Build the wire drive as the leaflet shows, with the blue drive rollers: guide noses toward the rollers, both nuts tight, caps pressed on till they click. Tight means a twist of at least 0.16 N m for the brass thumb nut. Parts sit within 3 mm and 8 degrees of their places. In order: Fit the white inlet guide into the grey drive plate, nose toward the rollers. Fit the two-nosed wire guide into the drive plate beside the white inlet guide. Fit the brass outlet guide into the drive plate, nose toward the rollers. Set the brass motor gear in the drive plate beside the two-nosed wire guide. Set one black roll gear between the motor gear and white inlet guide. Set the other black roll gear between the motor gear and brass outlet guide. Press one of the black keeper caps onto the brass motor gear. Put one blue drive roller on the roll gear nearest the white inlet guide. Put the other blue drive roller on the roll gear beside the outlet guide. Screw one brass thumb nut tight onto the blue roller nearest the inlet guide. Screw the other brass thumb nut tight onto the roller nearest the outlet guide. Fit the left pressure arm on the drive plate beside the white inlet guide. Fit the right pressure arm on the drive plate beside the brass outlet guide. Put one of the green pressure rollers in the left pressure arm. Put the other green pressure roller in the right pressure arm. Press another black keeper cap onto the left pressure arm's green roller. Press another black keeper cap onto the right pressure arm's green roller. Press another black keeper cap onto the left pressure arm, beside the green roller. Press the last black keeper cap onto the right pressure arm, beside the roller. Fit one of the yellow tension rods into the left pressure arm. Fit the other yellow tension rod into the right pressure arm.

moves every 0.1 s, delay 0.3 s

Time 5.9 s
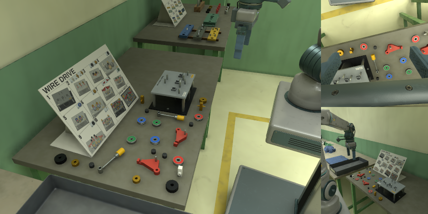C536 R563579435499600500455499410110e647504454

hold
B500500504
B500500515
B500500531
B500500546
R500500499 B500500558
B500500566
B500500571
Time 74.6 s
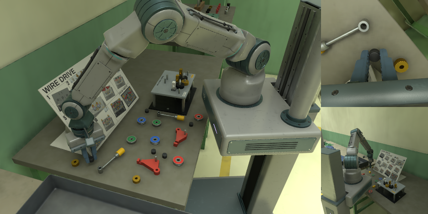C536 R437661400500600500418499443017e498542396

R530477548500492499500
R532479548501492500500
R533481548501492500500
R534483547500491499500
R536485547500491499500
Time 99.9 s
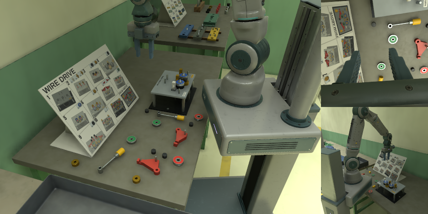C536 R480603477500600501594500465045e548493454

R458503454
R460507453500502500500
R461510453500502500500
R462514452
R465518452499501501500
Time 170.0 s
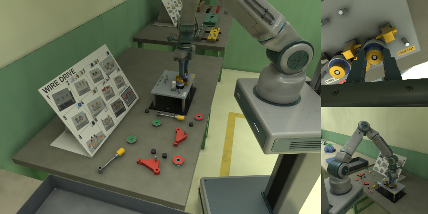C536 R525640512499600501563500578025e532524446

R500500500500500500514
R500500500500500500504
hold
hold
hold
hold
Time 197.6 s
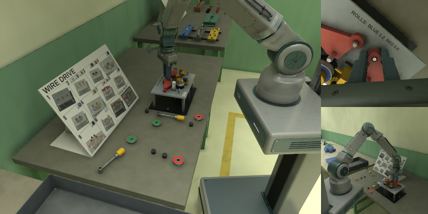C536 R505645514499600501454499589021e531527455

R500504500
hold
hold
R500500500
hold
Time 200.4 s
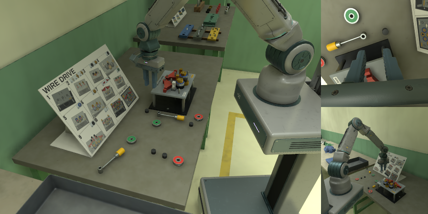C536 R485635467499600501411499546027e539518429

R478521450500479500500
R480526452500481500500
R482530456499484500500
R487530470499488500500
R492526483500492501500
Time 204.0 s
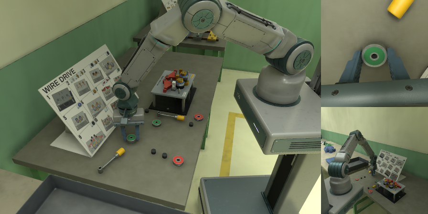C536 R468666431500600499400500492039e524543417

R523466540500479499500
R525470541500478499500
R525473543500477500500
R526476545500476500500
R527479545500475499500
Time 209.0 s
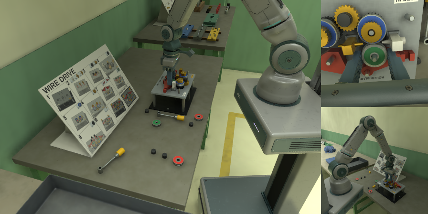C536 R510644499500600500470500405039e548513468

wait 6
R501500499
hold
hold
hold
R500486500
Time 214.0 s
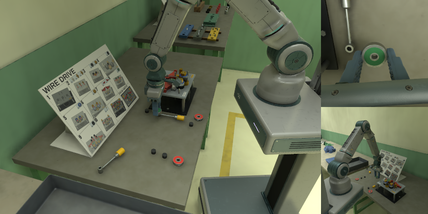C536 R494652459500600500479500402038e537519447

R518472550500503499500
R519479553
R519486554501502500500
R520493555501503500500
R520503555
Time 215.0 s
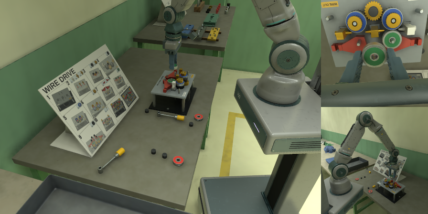C536 R513629511500600500471500404038e557507469

hold
hold
R500500499
R500502499
R501504500
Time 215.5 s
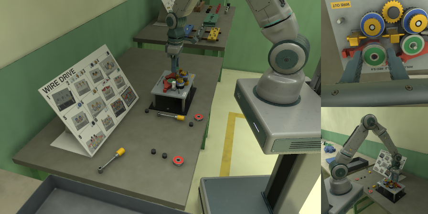C536 R515636516500600501470501404038e554511474

R500505500
R499505500
R499504500
R500504500
R500504500500500501500
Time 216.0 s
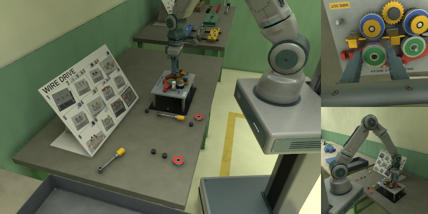C536 R515638515500600501470501404038e554512475

R500505500
R500505500
R500505500
R500505500
R500505500
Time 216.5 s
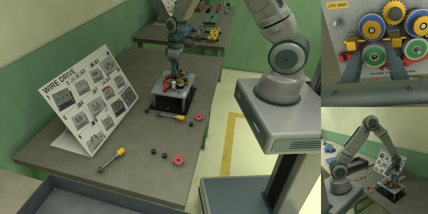C536 R515641515499600501470500404038e553513476

R500504500
R500504500
hold
hold
R500500500
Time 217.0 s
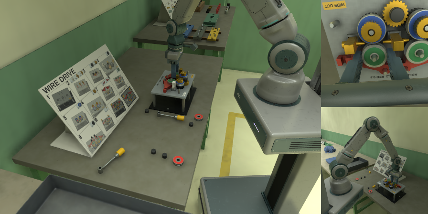C536 R515643515499600501470500404038e551514477

hold
hold
hold
R500500500500500500515
R500500500500500500505
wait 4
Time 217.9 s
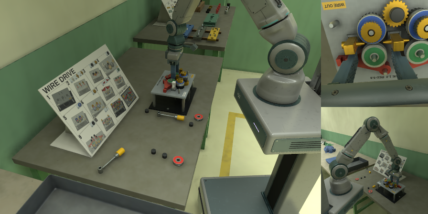C536 R515644515499600501470500404044e551515477

R500489500
R500477498
R497471487
R494473473
R491482458500499499500
R490491448
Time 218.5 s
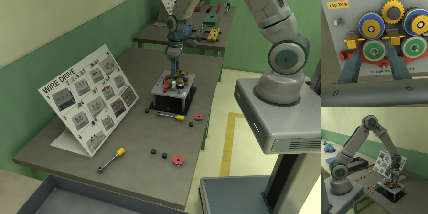C536 R515637515499600501470500405043e554512475

R489497444500498500500
R490501443
R491503443500499500500
R492505443500498499500
R493507443
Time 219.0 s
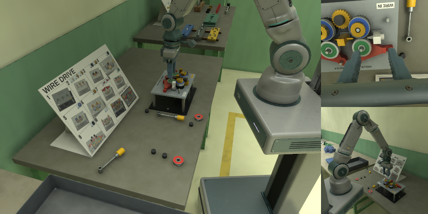C536 R509630489499600501473501404043e557505460

R493508444499498500500
R493510444
R494511444500498500500
R495513444500498500500
R496514444
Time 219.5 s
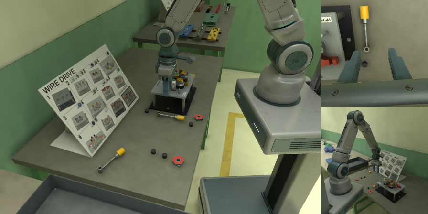C536 R505634458500600500475500403043e555504446

R497517445499499500500
R497519446500498500500
R498523449500498500500
R499527453
R499528467
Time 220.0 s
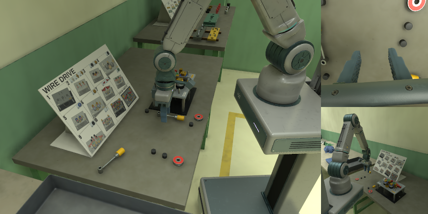C536 R502642427500600500478500402043e550509430

R500524481499499500500
R500514492
hold
hold
hold
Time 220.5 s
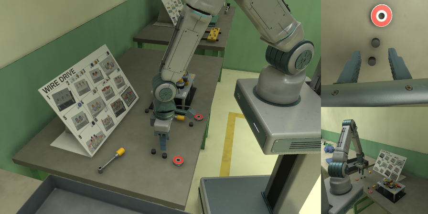C536 R501656409501600500480500402043e542519417

R500510501500500500489
R499521501
R499526501500500501500
R499525501
R501520500
R501514500
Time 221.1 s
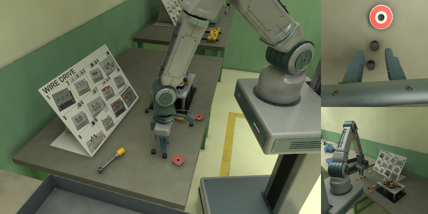C536 R501660409501600500480500402032e538523416

R500507500
hold
hold
R500500500500500500468
hold
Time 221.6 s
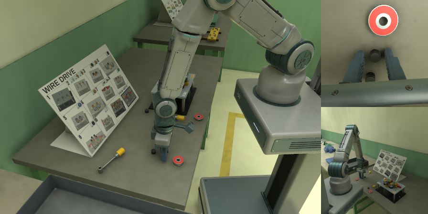C536 R501670409500600500480500402032e533530415

hold
hold
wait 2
R500485502
R500470507
R502461521500501500500
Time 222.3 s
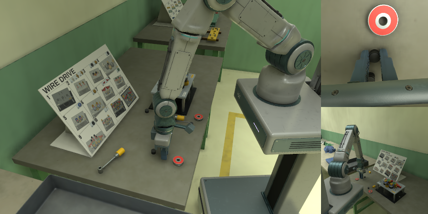C536 R501670409500600500480500402017e533530415

R504459536
R504462546500502499500
R505467552
R505472554501502500500
R505475556501503500500
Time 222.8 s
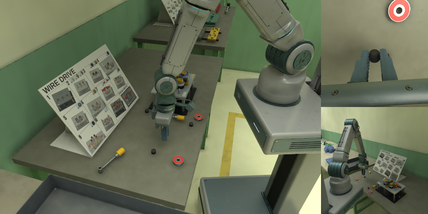C536 R502652420499600500479500402017e541518422

R505478557
R505480558500502500500
R505482558500502500500
R506483559500502500500
R505486560500502500500
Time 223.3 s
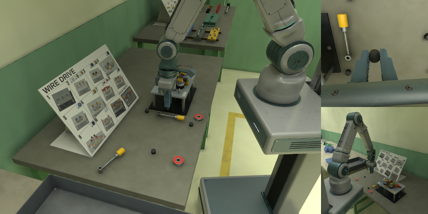C536 R505638450499600500475500403017e552507440

R505489560501502500500
R505495560501502500500
R505501557500502500500
R504511543
R503518525
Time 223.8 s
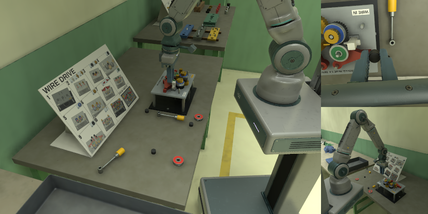C536 R509630483499600501471500404017e558504456

R501514509
hold
R500500500
hold
hold
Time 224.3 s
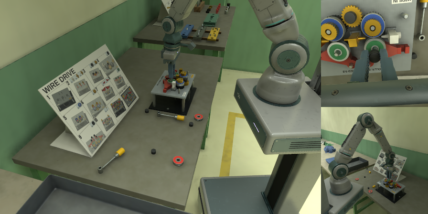C536 R510636499499600500470500405017e554508467

R500502499
R501504499
R500505499
R499505500
R499505500
R500504500
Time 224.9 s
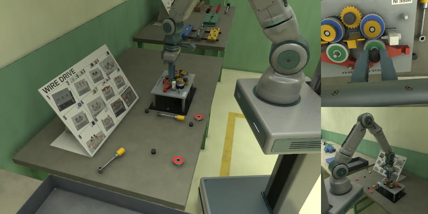C536 R511637499499600501470500405017e554509467

R501504500
R501504500
R500504500
R500504500
R500505500
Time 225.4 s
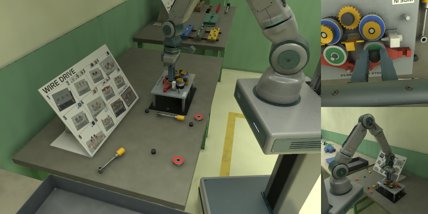C536 R510640499499600501470500405017e552510468

R500506500
R500506500
R500500500
hold
hold
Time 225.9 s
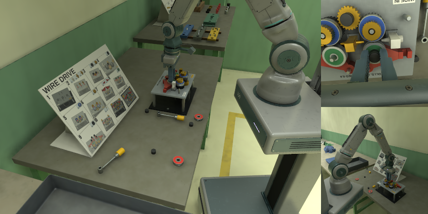C536 R510640499499600501470500405017e552511468

hold
hold
hold
R500500500500500500515
R500500500500501500505
hold
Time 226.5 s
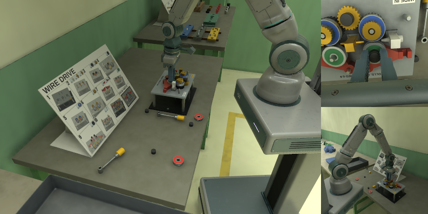C536 R510640499499600500470500405017e552511468

R500500500501500500500
hold
hold
R502488497
R504477491
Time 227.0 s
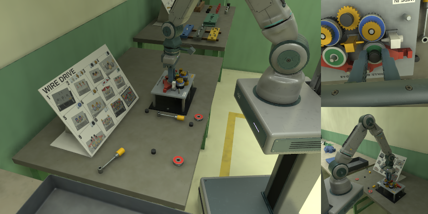C536 R510640499499600501469501405022e551511468

R512477472500498500500
R520485454499497500500
R524494445499497500500
R526502444500497499500
R525512445500497499500
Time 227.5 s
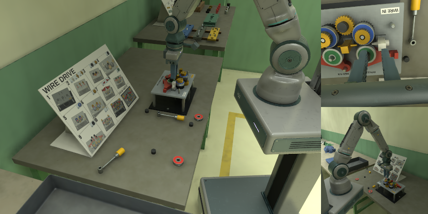C536 R515632488499600501472500404022e560503460

R523521448499496499500
R520534457499496499500
R515543467499497500500
R509542479499498500500
R505533490
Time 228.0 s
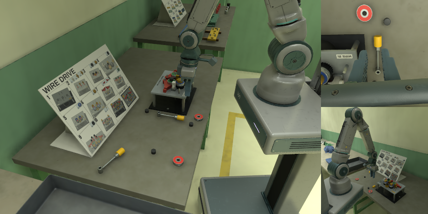C536 R527639461500600500477500403022e563500450

R502519497
hold
hold
hold
R500510500500499500511
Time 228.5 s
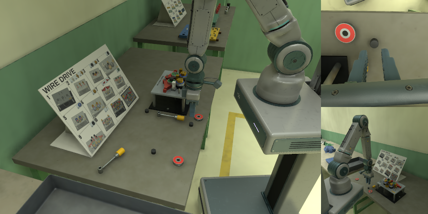C536 R530656453500600500480500402022e546511450

R500521500
R499526501
R499526501
R500521500
R500514500
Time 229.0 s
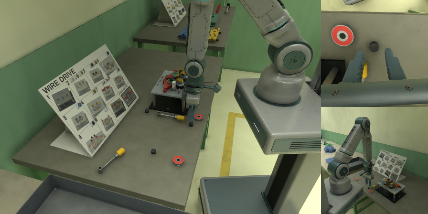C536 R530662453500600500481500402033e542515451

R500507500
R500502500
hold
hold
R500500500501500500468
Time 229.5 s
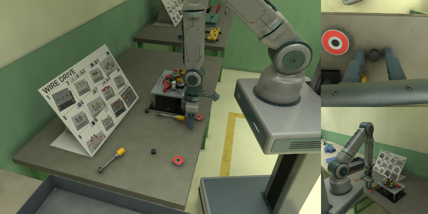C536 R530670454500600500481500402033e533524454

hold
R500500500500500500500
hold
hold
hold
R500485500
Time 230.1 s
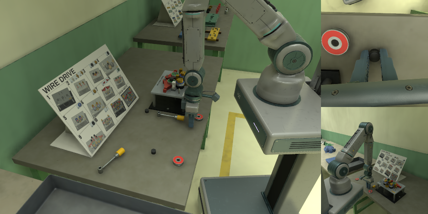C536 R530670454500600500481500402017e533524454

R500468501
R499453504500501500500
R498445509500502500500
R496443517500502500500
R494445525500502500500
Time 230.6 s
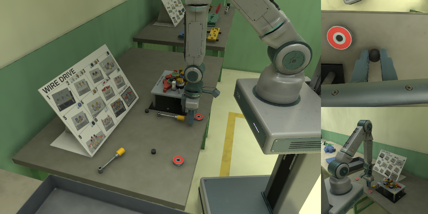C536 R530661454500600500481500402017e544512451

R490452536500503499500
R488461546500503499500
R486473553500503500500
R485483558500503500500
R485494560
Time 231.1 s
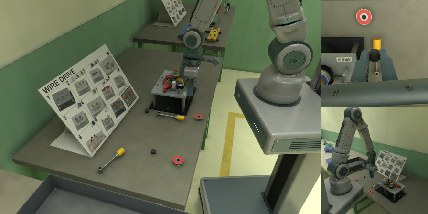C536 R527634465499600500477500403017e567498450

R485503561501502500500
R485511560501503500500
R486517556
R490522542500501501500
R494522525
